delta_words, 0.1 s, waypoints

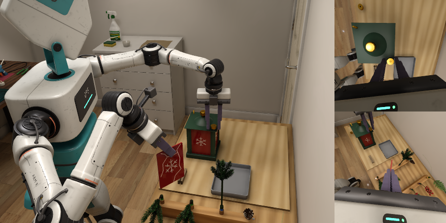R -33 588 772, 45 84 31, 58 -1 -82, 2. L 143 736 1121, 0 100 0, 99 0 -14, 33. Base. Camera 924, -3 50 86, 100 7 0

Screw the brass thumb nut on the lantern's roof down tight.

R right 0 close 2 L right 0 ccw 2 close 33 B500500500
